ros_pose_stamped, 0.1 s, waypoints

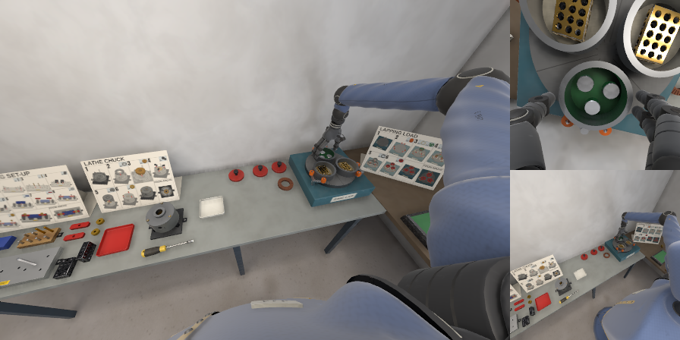R 855 -633 157, 0 0 -100, -21 98 0, 138, tips 0 -81 177, 15 80 178, -15 78 178. Base. Head -12 46. Camera 137 -26 856, 68 -14 -72, -21 -98 0
pose: {position: {x: 0.8549, y: -0.6333, z: 0.1571}, orientation: {x: -0.106, y: 0.994, z: -0.001, w: 0.002}}
gripper: {position: 0.1376}
thumb: {thumb_x: 0.0000, thumb_y: -0.0809, thumb_z: 0.1770}
index: {index_x: 0.0152, index_y: 0.0800, index_z: 0.1780}
middle: {middle_x: -0.0152, middle_y: 0.0785, middle_z: 0.1784}
base: {forward: 0.0000, left: 0.0000, turn_left: 0.000}
head: {pan: -0.211, tilt: 0.803}

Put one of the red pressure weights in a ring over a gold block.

pose: {position: {x: 0.8543, y: -0.6336, z: 0.1663}, orientation: {x: -0.104, y: 0.995, z: 0.003, w: 0.000}}
gripper: {position: 0.1382}
thumb: {thumb_x: 0.0000, thumb_y: -0.0811, thumb_z: 0.1771}
index: {index_x: 0.0152, index_y: 0.0801, index_z: 0.1779}
middle: {middle_x: -0.0152, middle_y: 0.0790, middle_z: 0.1783}
base: {forward: -0.0001, left: -0.0002, turn_left: -0.001}
head: {pan: -0.208, tilt: 0.804}
